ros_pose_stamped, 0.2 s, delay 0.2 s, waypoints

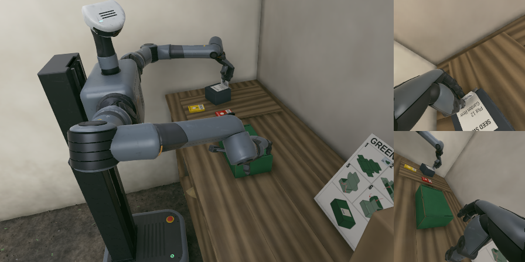R 493 -284 1014, 17 21 -96, 60 75 27, 78, tips 17 -1 123, 28 94 125, 6 94 125, -17 94 121. L 569 501 944, -23 -9 -97, -90 -37 25, 0, tips 17 -40 122, 24 -57 124, 6 -53 126, -13 -57 121. Base. Camera 258 -936 1613, 7 82 -57, 99 -13 -6
right_pose: {position: {x: 0.4930, y: -0.2842, z: 1.0136}, orientation: {x: 0.330, y: 0.935, z: 0.126, w: 0.046}}
right_gripper: {position: 0.0781}
right_thumb: {thumb_x: 0.0165, thumb_y: -0.0006, thumb_z: 0.1234}
right_index: {index_x: 0.0279, index_y: 0.0942, index_z: 0.1250}
right_middle: {middle_x: 0.0056, middle_y: 0.0937, middle_z: 0.1246}
right_ring: {ring_x: -0.0168, ring_y: 0.0940, ring_z: 0.1208}
left_pose: {position: {x: 0.5693, y: 0.5010, z: 0.9443}, orientation: {x: 0.823, y: -0.553, z: -0.074, w: 0.102}}
left_gripper: {position: 0.0000}
left_thumb: {thumb_x: 0.0171, thumb_y: -0.0397, thumb_z: 0.1224}
left_index: {index_x: 0.0244, index_y: -0.0568, index_z: 0.1239}
left_middle: {middle_x: 0.0056, middle_y: -0.0531, middle_z: 0.1257}
left_ring: {ring_x: -0.0134, ring_y: -0.0566, ring_z: 0.1210}
base: {forward: 0.0000, left: 0.0000, turn_left: 0.000}

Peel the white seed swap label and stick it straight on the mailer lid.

right_pose: {position: {x: 0.4928, y: -0.2841, z: 1.0137}, orientation: {x: 0.336, y: 0.932, z: 0.125, w: 0.046}}
right_gripper: {position: 0.0773}
right_index: {index_x: 0.0281, index_y: 0.0941, index_z: 0.1250}
right_middle: {middle_x: 0.0056, middle_y: 0.0939, middle_z: 0.1246}
right_ring: {ring_x: -0.0165, ring_y: 0.0942, ring_z: 0.1207}
left_pose: {position: {x: 0.5671, y: 0.4995, z: 0.9480}, orientation: {x: 0.824, y: -0.552, z: -0.074, w: 0.101}}
left_thumb: {thumb_x: 0.0175, thumb_y: -0.0414, thumb_z: 0.1222}
left_index: {index_x: 0.0242, index_y: -0.0529, index_z: 0.1234}
left_middle: {middle_x: 0.0056, middle_y: -0.0494, middle_z: 0.1239}
left_ring: {ring_x: -0.0131, ring_y: -0.0477, ring_z: 0.1211}
base: {forward: 0.0000, left: 0.0000, turn_left: 0.001}
